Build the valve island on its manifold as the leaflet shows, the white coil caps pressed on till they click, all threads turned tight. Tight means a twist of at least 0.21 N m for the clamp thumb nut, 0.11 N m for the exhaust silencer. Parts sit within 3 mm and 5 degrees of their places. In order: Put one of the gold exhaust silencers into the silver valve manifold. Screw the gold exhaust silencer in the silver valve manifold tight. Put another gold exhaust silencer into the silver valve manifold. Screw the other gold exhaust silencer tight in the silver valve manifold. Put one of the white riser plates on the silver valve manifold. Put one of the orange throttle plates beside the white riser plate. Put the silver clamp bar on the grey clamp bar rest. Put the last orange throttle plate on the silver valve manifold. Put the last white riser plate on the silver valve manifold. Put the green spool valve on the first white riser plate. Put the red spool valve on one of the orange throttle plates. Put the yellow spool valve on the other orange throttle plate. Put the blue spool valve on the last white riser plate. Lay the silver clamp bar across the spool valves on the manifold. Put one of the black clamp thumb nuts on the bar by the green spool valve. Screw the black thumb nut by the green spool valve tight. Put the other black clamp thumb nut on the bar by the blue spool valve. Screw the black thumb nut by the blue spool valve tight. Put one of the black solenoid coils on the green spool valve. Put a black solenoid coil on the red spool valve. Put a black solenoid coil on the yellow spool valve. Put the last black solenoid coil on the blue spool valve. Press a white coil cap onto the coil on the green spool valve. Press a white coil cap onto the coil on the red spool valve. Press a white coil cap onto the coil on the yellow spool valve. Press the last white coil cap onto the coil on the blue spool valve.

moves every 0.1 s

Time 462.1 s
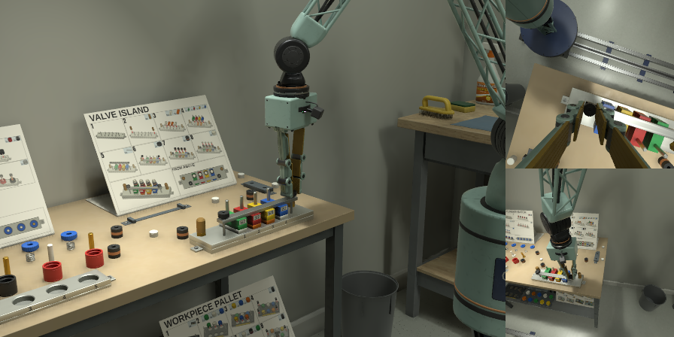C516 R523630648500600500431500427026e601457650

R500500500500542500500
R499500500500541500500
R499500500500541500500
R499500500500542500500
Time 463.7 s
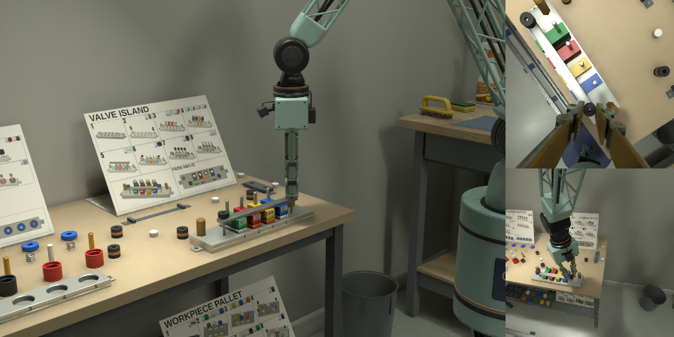C516 R523630648500600500503500600026e601457650

R498501500500542501500
R498501500500542500500
R498501500500541501500
R499501501500542501500
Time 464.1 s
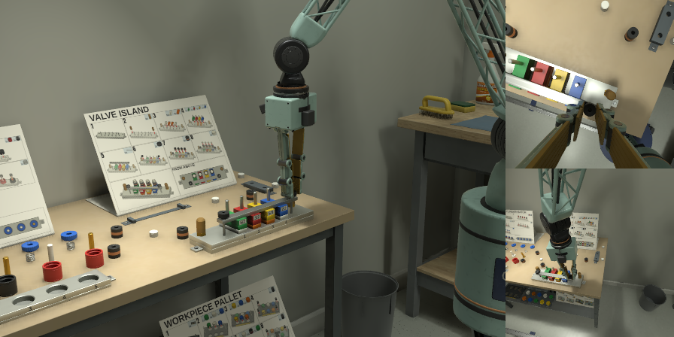C516 R523630648500600500566500575026e601457650

R499501501500542501500
R499501501499542500500
R499501501500542500500
R499501501500542501500
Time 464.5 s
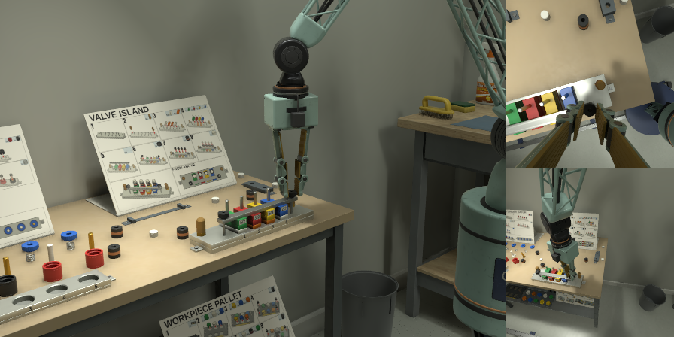C516 R523630648501600500596500529026e601457650

R499501501501542501500
R499501501500542500500
R499501501499541500500
R499501501500541501500
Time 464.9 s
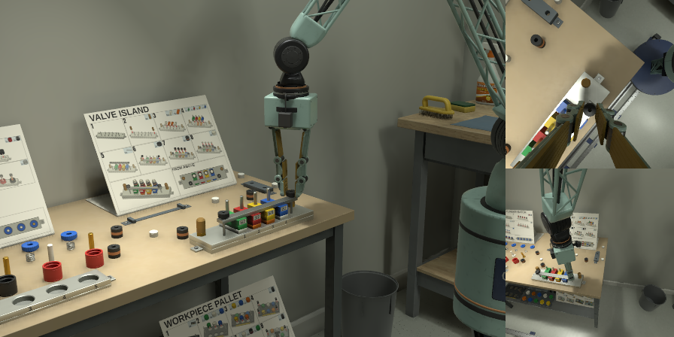C516 R523630648500600499592500461026e601457651

R499501501501542500500
R499501501501542500500
R499501501500542501500
R499501501499542501500
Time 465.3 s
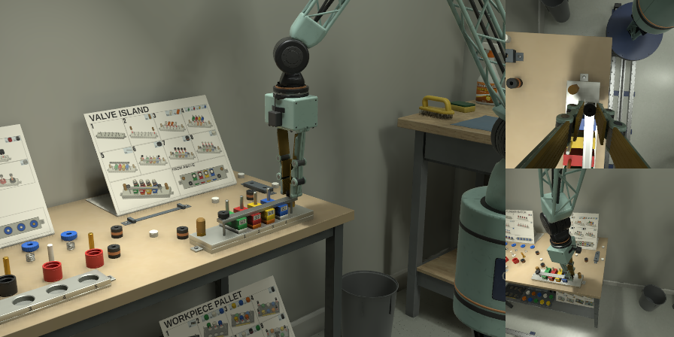C516 R523630648500600500552500415026e601457650

R499501501500539501500
R499501500500524500500
R500501500500509500500
hold
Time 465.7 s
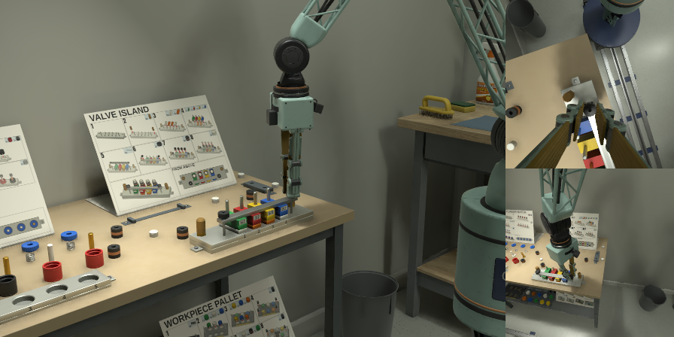C516 R523630648500600500525500403026e601457650

hold
R500501500500500500511
hold
hold
R500500500
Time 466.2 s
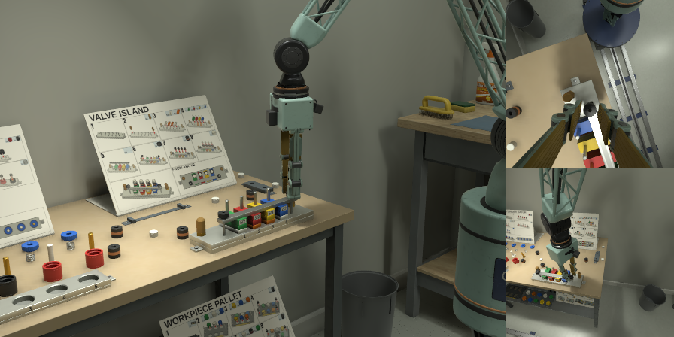C516 R523630648500600500524500403037e601457650

R500499500500497500500
R500500500500483500500
R500500500500467500500
R500500500500459500500
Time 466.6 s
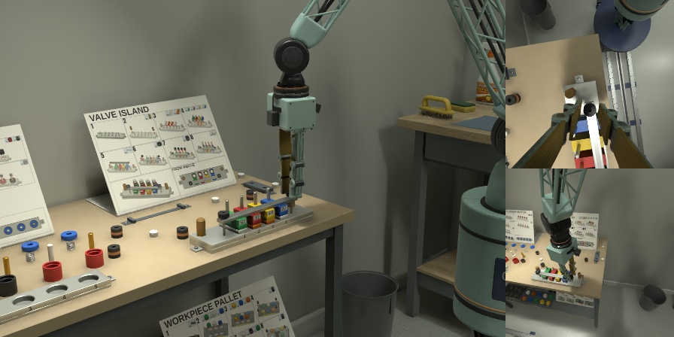C516 R523630648500600500547500412037e601457650

R500500500500458500500
R500500500500458500500
R500500500500459500500
R500500500500459500500
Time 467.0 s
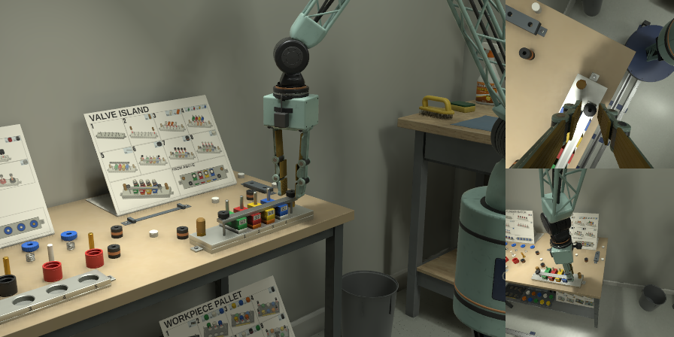C516 R523630648500600500590500456037e601457650

R500500500500458500500
R500500500500458500500
R500500500500459500500
R500500500500459500500
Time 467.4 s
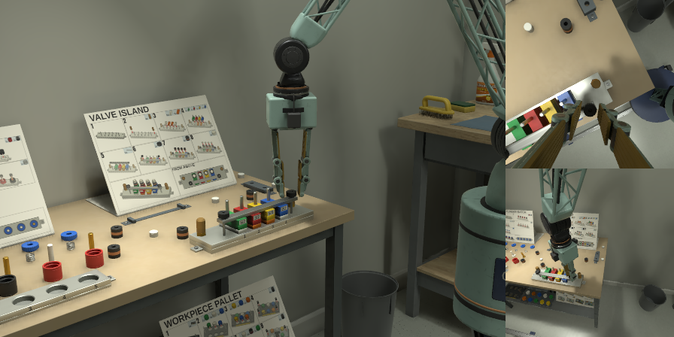C516 R523630648500600500599500516037e601457650

R500500500500459500500
R500500500500458500500
R500500500500458500500
R500500500500459500500
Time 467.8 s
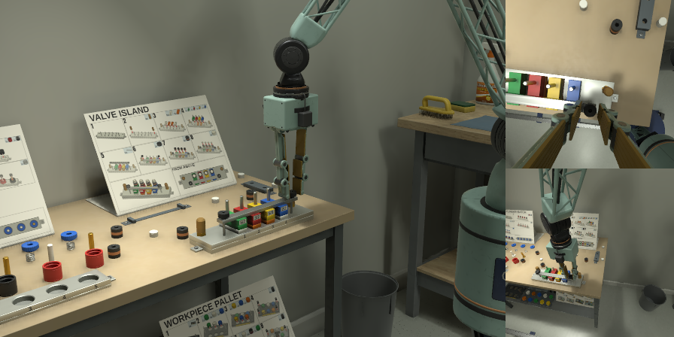C516 R523630648500600500576500565037e601457650

R500500500500459500500
R500500501500459500500
R500500500500458500500
R500500500500458500500
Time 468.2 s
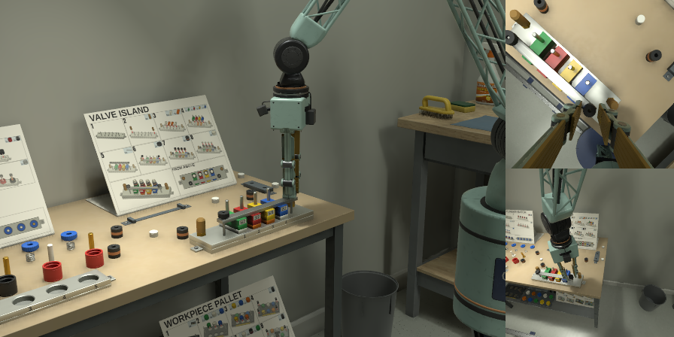C516 R523630648500600500518500598037e601457651

R500500500500458500500
R500500500500459500500
R500500500500459500500
R500500500500459500500
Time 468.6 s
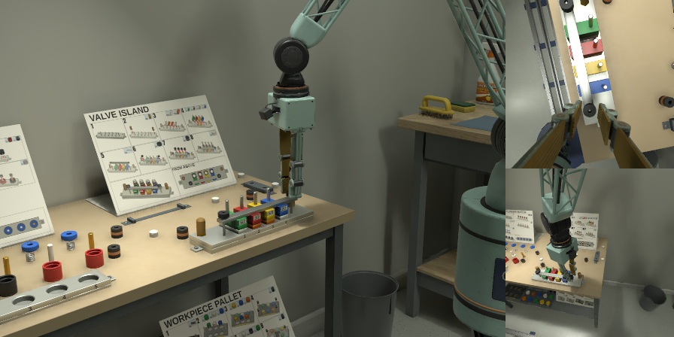C516 R523630648500600500464500593037e601457651

R500500500500458501500
R500500500500458501500
R500500500501459500500
R499500500501459500500
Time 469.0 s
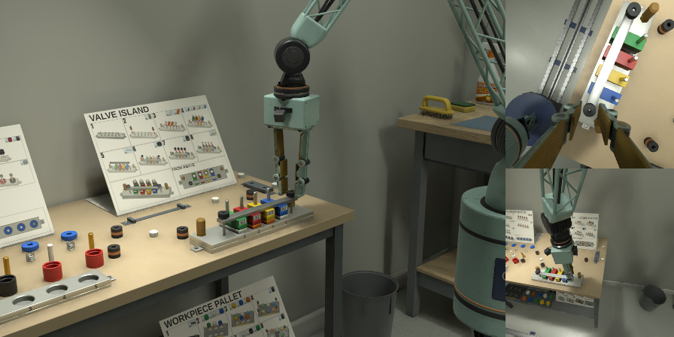C516 R523630648500600500413500549037e601457650

R500500500500459500500
R500500501500459500500
R500500500500458500500
R500500499500458500500
